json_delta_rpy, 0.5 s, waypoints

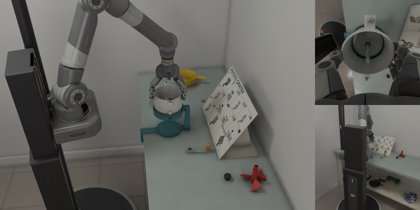R 515 95 233, -1 -1 -100, 98 -19 0, 136, tips 0 -80 177, 30 74 179, 0 80 178, -30 74 179. Base. Camera 109 -1257 1212, 20 78 -60, 96 -27 -3

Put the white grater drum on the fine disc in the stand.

{"arm": {"position": {"x": 1.0, "y": -1.1, "z": -4.2}, "rotation": {"roll": 0.3, "pitch": -0.2, "yaw": -0.2}, "grip": 0.79, "thumb": {"thumb_x": 0.0, "thumb_y": 12.3, "thumb_z": 2.4}, "index": {"index_x": 0.0, "index_y": -6.7, "index_z": 1.0}, "middle": {"middle_x": 0.0, "middle_y": -12.1, "middle_z": 2.3}, "ring": {"ring_x": 0.0, "ring_y": -4.7, "ring_z": 1.1}}, "base": {"forward": -0.1, "left": 0.0, "turn_left": 0.0}}
